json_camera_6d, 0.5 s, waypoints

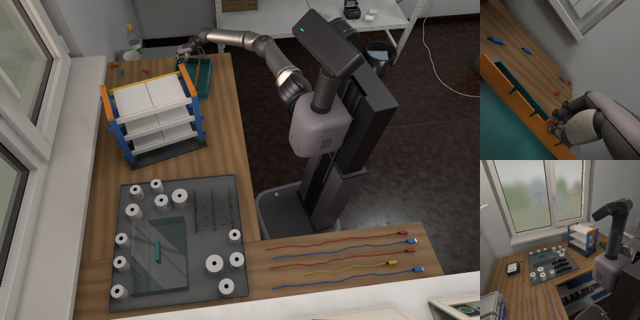R -280 -476 1642, -15 51 85, -99 -14 -9, 0, tips 12 34 103, 21 43 104, 5 43 105, -9 37 47. Base. Camera 1207, 0 -54 -84
{"arm": {"position": [-0.280, -0.476, 1.642], "rotation": [-0.074, 0.847, -0.526, -0.986, -0.142, -0.090], "gripper": 0.000, "thumb": [0.012, 0.034, 0.103], "index": [0.021, 0.043, 0.104], "middle": [0.005, 0.043, 0.105], "ring": [-0.009, 0.037, 0.047]}, "base": [0.000, 0.000, 0.000]}

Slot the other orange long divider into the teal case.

{"arm": {"position": [-0.280, -0.468, 1.655], "rotation": [-0.074, 0.847, -0.526, -0.986, -0.142, -0.090], "gripper": 0.000, "thumb": [0.017, 0.066, 0.084], "index": [0.015, 0.027, 0.096], "middle": [0.003, 0.022, 0.089], "ring": [-0.009, 0.037, 0.047]}, "base": [0.000, 0.000, 0.000]}
